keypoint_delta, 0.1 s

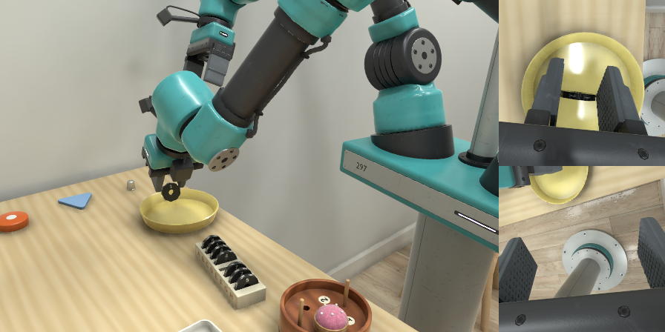R -90 174 871, -20 89 -42, -53 26 81, 94. L -138 327 731, -26 84 47, 87 -1 48, 33. Camera 399, 1 38 93, 100 -3 0

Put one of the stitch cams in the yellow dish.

R500500500 L498511501495499497503499502
